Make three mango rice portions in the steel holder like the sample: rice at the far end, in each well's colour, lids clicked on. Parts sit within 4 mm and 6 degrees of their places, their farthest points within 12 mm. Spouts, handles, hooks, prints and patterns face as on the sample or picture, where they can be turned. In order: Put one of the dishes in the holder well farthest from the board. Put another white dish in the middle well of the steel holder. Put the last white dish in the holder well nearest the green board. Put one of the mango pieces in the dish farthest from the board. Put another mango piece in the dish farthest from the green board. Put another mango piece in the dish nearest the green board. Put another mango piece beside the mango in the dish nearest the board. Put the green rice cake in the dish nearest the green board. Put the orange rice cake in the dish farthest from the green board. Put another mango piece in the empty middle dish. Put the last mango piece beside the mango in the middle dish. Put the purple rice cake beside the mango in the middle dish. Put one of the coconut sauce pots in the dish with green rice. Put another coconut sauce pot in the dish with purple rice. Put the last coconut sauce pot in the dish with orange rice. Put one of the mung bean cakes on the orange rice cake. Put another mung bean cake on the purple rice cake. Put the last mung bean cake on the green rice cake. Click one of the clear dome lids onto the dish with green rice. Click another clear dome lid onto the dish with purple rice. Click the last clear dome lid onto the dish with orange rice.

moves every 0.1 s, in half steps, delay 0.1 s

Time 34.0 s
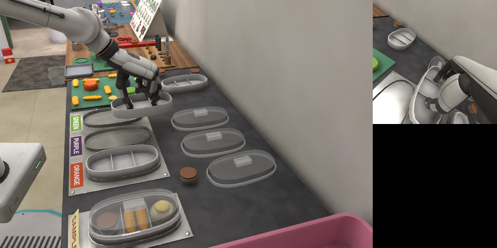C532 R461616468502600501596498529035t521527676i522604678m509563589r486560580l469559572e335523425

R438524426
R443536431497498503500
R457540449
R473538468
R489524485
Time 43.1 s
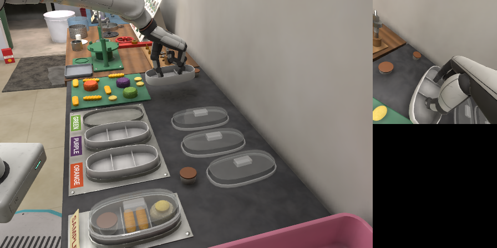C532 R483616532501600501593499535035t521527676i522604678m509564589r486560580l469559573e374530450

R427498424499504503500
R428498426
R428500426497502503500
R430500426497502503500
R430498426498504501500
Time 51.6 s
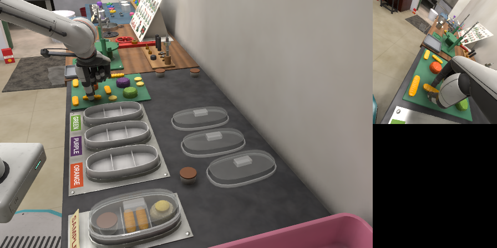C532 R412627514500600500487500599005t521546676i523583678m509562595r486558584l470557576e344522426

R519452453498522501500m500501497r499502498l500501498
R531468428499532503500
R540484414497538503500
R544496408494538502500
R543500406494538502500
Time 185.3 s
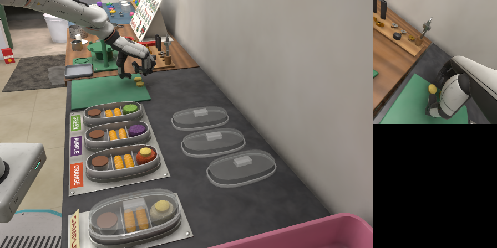C532 R449634558504600501595496529027t524533655i523600656m509562605r486557594l470556585e366531460

R499520498t500505500i500498500
R499512498t501510500i501492501
R499506498t500513500i501489501
Ri501488500
Rt500506500i500500499
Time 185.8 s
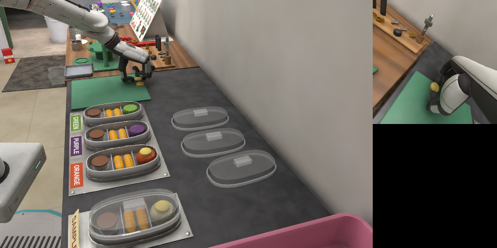C532 R449637557504600501595496529013t524543655i524593657m509562605r486557594l470556585e367531461

Rt500494499i500498498r500500499l500500499
Rt500495499i500497498m500500496r500500496l500500496
Rt500494500i501495499
Rt501500500i501494499m500500495r500500496l501501496
Rm500500495r500500496l501501496
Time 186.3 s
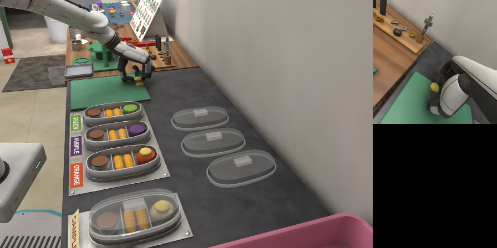C532 R449638557504600501595496529015t524540654i525591656m509562601r486557590l470556581e367531461

Rt500502500r500500496
R498498496m500500496r500501497l500501497
R498484496m500501497r500501498l500501498
R498464494t500502500i500497499r500502498
R501446482t500503500
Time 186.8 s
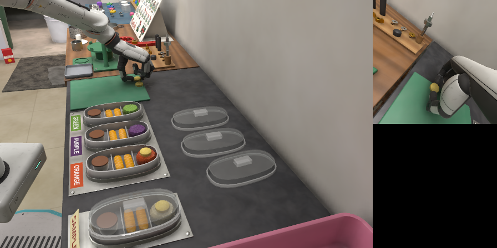C532 R449634557504600501596496529014t524540654i525588656m509563595r486558585l470558576e366531460

R504442464
R507454434
R512472410
R514488399500500500500
R513496397
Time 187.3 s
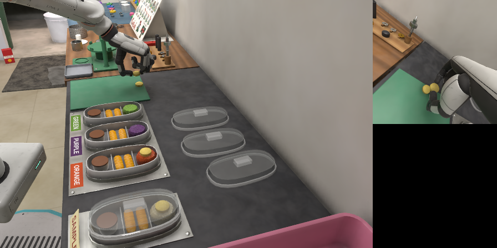C532 R452624538504600502595496530013t524541655i525588656m509563594r486559584l470558576e359525445

R514498394499500498500
R515498396
R513498397t500503499i500497500r499501499
R513498397
R513498397
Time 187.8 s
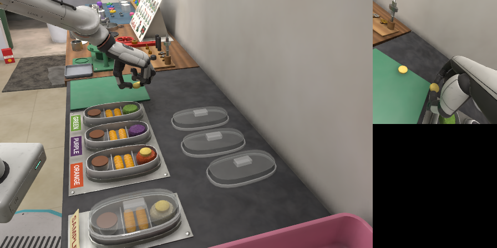C532 R455624512505600502595495530012t524542654i525588656m509563594r486559584l470558576e352523433

R513500397499500498500t501504499i501496499
R514500394
R514498394
R513498397
R515498396497502499500
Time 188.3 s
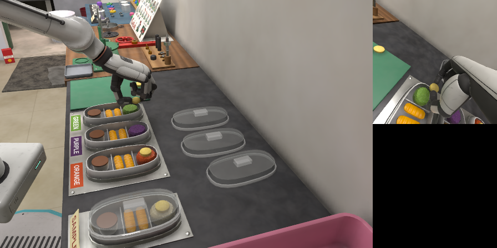C532 R459624481505600503595494530011t524542655i525587657m509563594r486559584l469558576e338523424

R515500396
R512502399497500499500
R512506419
R508510442497500499500
R505508470
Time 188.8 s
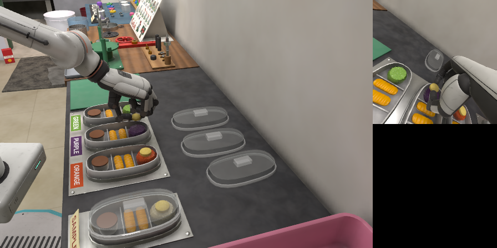C532 R462625459506600503595493529011t524542655i525586657m509563594r486559584l469558576e334523426

R501502491
hold
hold
R499508498
R500516496
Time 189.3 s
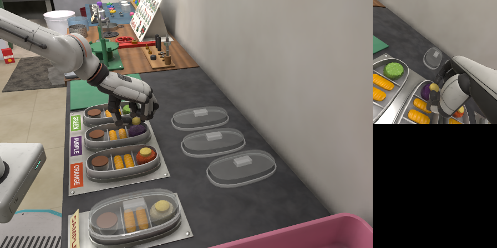C532 R463626457507600502595493529011t524542655i525586657m509563594r486559584l469558576e334523426

R501516497
R499514498t500503499i500498500
R497510499t500501500i500499500
R500506500t500499500i500501500
R500502500t500498500i500501499
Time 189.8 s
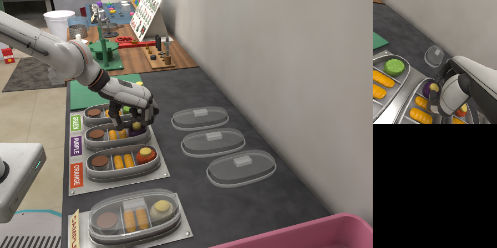C532 R463630456507600502595493529011t524542655i525587657m509563594r486559584l469558576e336523427

Rt500498500i500502500
Rt500497500i500502500
Rt499495500i499507500m500500502r500499502l500499501
Rt500494500i499508499m500499506r500498504l500499502
Rt500497500m500499508r500499507
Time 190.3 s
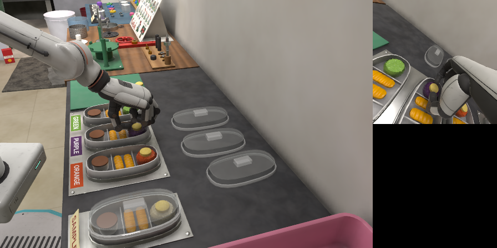C532 R463630456507600502595493529019t524537655i525593657m509563596r486558585l469557577e336523427

Rm500499507r500499506l500500502
Rt500501500m499500505r500501504l501500502
R499496498r500500503l500500502
R499486498l500500502
R500476504t499498500i499503500m500500501l500500502
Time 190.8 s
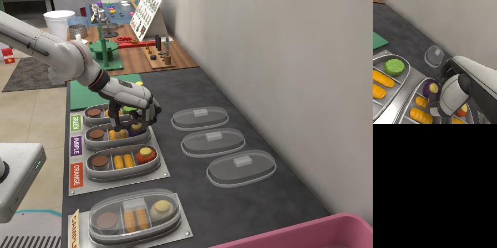C532 R463630456507600502595493530022t524536655i524597656m508562605r486558592l469557580e336523427

R496478528t499497500r500500501l501500502
R492488553l501500502
R490494578
R489496593501500502500l500499502
R488498601
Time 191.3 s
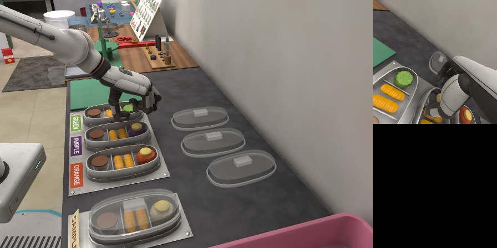C532 R461626470507600501595493529026t523533655i523600656m509562605r486557594l469557583e336523425

R486500601501500502500
R486500601l501500501
R488498601
R487498599503500501500
R487500599
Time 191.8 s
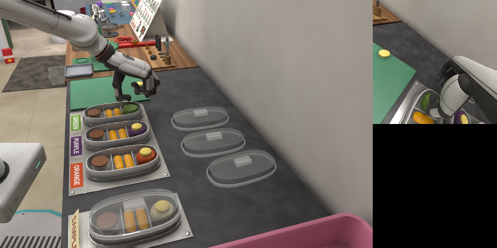C532 R458626501505600501596495529027t523533655i523600656m509562605r486557594l470556585e347522429

R487500599
R487500599501498502500
R487500599
R487502599503500503500
R488508596
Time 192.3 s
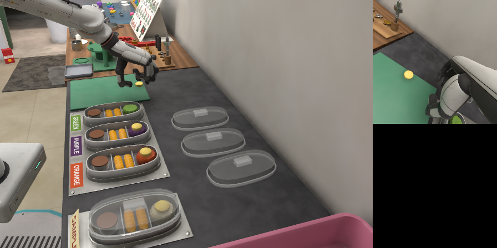C532 R455626526504600500595496529027t523533655i523600656m509562605r486557594l470556585e356524439

R490514589
R490522569
R494526544
R497516519
R499502503
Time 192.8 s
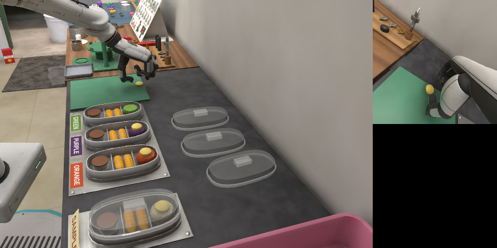C532 R453632546503600501596497529027t523533655i523600656m509562605r486557594l470556585e364528453

hold
hold
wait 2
R498498496
hold
hold
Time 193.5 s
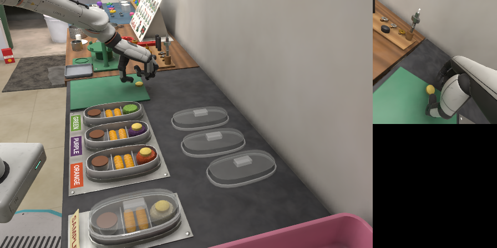C532 R453632545504600501596496529027t523533655i523600656m509562605r486557594l470556585e364528452

hold
R496500500
R492506501
R494520500
R497530499t501505500i500497500
R499524498t501510500i501492500
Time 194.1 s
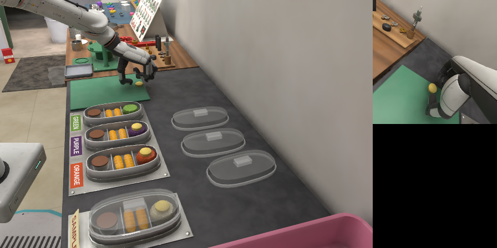C532 R452636546503600501596496529026t523534655i523599656m509562605r486557594l470556585e365528454

R499510498500500500500t501513500i501488500
Ri502488500
Rt501506500i501495500
Rt500495499i500499499m500500499r500500499l500500499
Rt500496498i500499498m500500496r500500496l500500496
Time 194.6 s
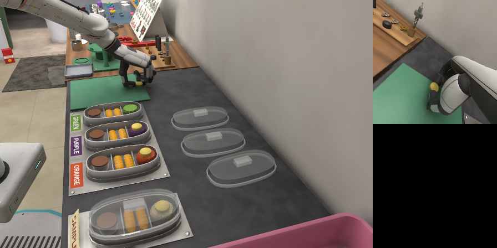C532 R452637546503600501596496529011t524543655i525591657m509562605r486557594l470556585e365528454

Rm500500495
Rt500502500i500495499m500500495r500500496l501501496
Rm500500495r500500496l501501497
Rm500500496r500500496l501501497
R499498498t500503500m500500496r500501496l500501497
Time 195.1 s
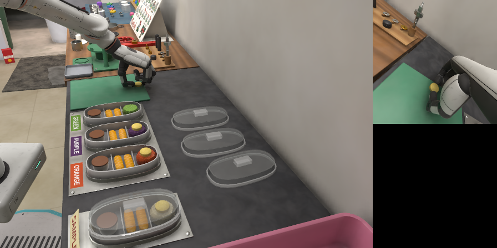C532 R452638546503600501596496529013t524540654i525588656m509562598r486557588l470557579e365528454

R499484498m500501497
R498464496r500502498l500500498
R499444483
R501440461t501504499i501497499r499501499
R501454430
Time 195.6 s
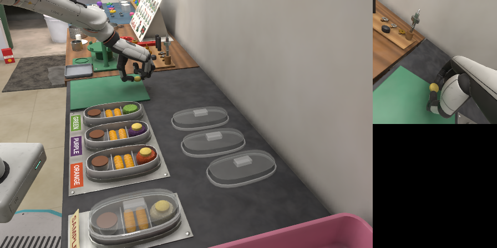C532 R452628542504600501596496529012t524541654i525587656m509563594r486559584l470557576e362526448

R502474406499498498500
R501488395
R502496393499500498500
R502500391
R502500391499500498500
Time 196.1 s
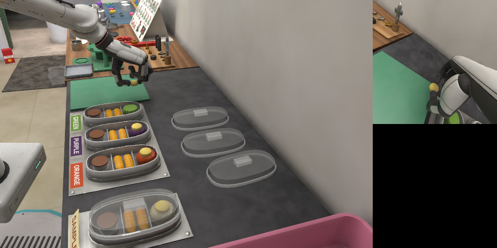C532 R452624514505600502595494530012t525542654i526587656m509563594r486559584l469557576e350522431

R502500393
R502502397
R501506415
R500508439499500498500
R500506470
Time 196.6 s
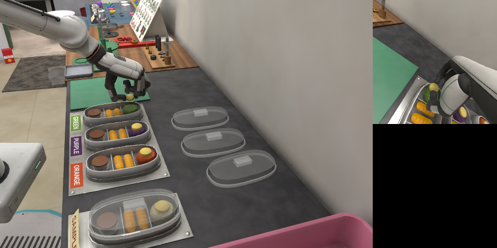C532 R453625491506600503595493530011t525542654i526587656m509563594r486559584l469557576e339523423

R500500489
hold
hold
hold
hold
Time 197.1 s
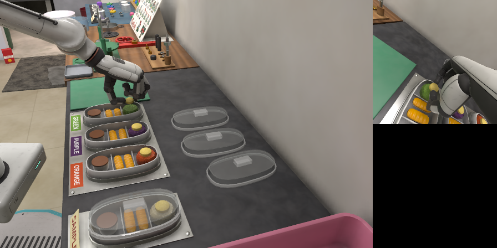C532 R453626489507600502595493530011t525542654i526587656m509563594r486559584l469557576e337523422

R500500500
hold
R500500500
hold
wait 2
R500508496
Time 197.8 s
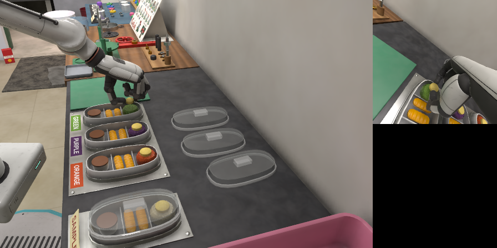C532 R453626489507600502595493530011t525542654i526587656m509563594r486559584l469557576e338523423

R500516496
R500516496
R501512497i500498500
R500508500t500501500i500499500
R500506500t500499500i500501500
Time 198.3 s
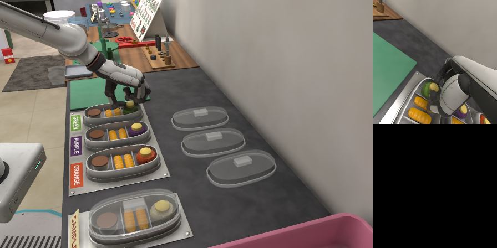C532 R453630488507600502595493530011t525542654i525587657m509563594r486559584l469557576e339523423

R499502498t500498500
Rt500498500i500502500
Rt500497500i500503500
Rt499495500i499507500m500500502r500500502l500500501
Ri499507500m500499506r500498504l500500504
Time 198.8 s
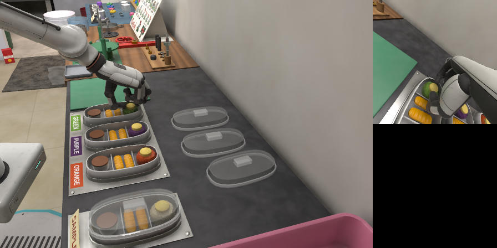C532 R453630489507600502595493530016t524539655i525590657m509563594r486559584l469557576e339523424

Rt500498500m500499508r500498507l500500504
Rm500499507r500499507l500500504
Ri499501500m500500505r500500503
R499496498r500500503l501500502
R499474498499502503500l501500502
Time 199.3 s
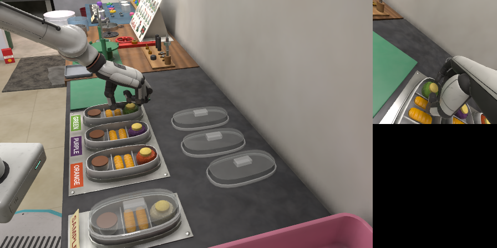C532 R453630489507600502595493530022t524536655i524597657m509562604r486557592l469557581e339523424

R500448500498502505500m500500501
R502436499497500508500l500499501
R502442499498498510500l500499501
R500464500499498507500
Rl501499501
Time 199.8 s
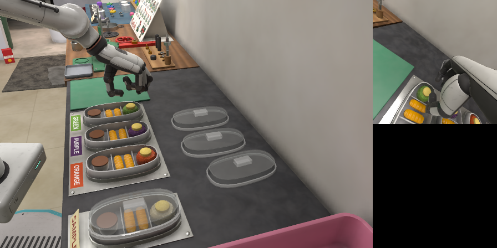C532 R453617489500600500595499530022t524536655i524597657m509561605r486557594l469556583e337523423

hold
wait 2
Rt500497505i499506507
Rt500483517i497521518
Rt501466522i498539520
Rt501457515i500538512
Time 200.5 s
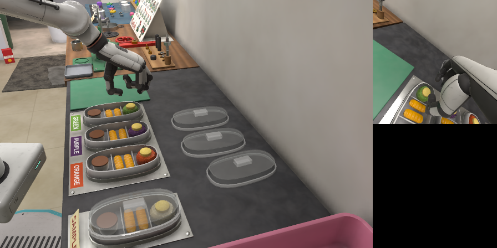C532 R453617489500600500595500530031t524531662i522606666m509562605r486557594l470555584e337523423

Rt498466504i501528501
Rt497482498
hold
Rt498498499
R504498498t499504501i500497501
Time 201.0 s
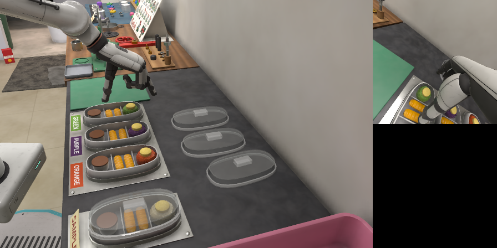C532 R453617489500600500595500530097t522485676i522647677m509562605r486557594l470555584e337523423

R518498497t500510501i500491501
R533500495t500515501i500488501
R541502494t500513500i500488500
R543500495500502500500t499511500i499489500
R545498494t500512500i500489500
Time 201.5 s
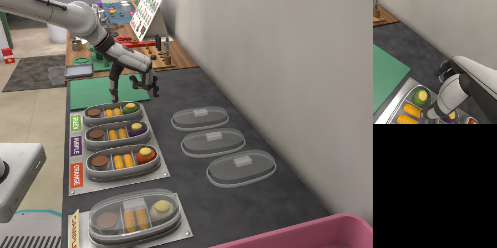C532 R459617488500600500595500530076t522500677i522633678m509562605r486557594l470555584e342523426

R544500492t500513500i500489500
R544500492t500511500i500489500
R545500494t500510500i500489500
R543498495t500510500i500489500
R543498495t500500499i500499500
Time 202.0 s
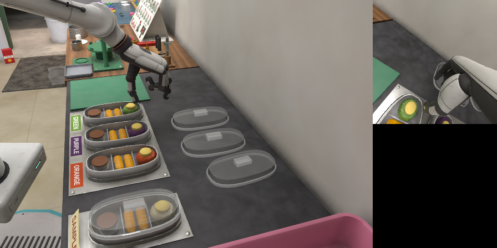C532 R472618487499600500596501530051t521517677i521616678m509562605r486557594l470555584e352523430

R543500495t500504500i500496500m500500497r500501497l501500498
R544500492t500501500m500501500r500501500l500500501
R544498492t500504501m500500501r500500501
R543498495t500502500i500497500r500500501l500500501
R543500495t500505499i500494499m500500497r500500497l501501497
